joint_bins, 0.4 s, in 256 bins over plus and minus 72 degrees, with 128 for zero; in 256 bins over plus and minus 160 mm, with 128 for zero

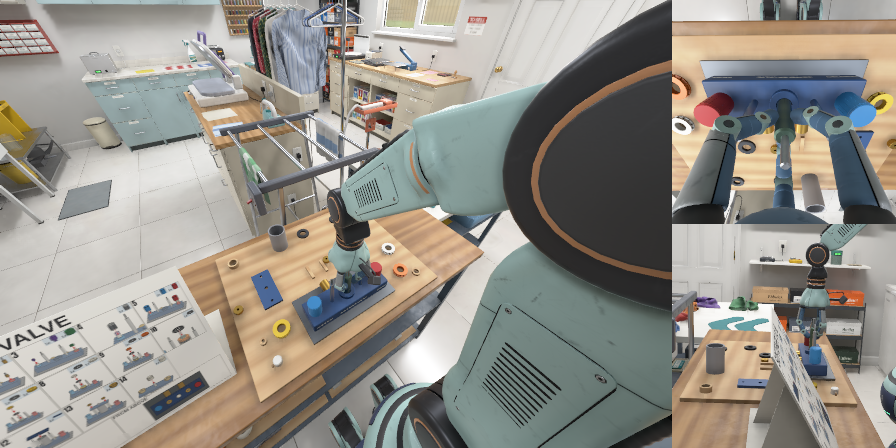R joints 7 -5 132 2 44 -67, 295 -36 122, -1 0 -100, 51 86 0, 16, tips 0 -16 146, 15 8 146, -14 7 146. Torso joints 243. Base. Camera 43 165 634, 60 -39 -69, -55 -84 0

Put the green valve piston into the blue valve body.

128 129 128 128 127 128 1 128 128 128 128 128 128 128 128 128 128 128 128 128
